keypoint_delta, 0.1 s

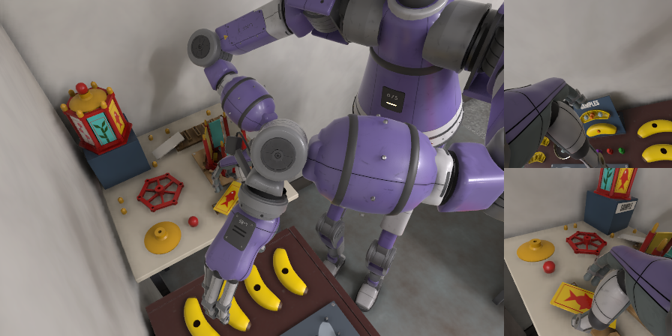R -128 781 611, -19 91 -37, -88 0 47, 57, tips 15 11 124, 23 82 125, 6 83 125, -10 40 66. L -68 518 244, 0 100 0, 61 0 79, 96, tips 15 12 123, 21 -106 124, 4 -106 125, -13 -107 122. Base. Camera 1632, -6 75 66, 100 8 0

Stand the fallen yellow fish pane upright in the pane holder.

R501504499497501502498499503t500500500i500500500r500500500 L500500500
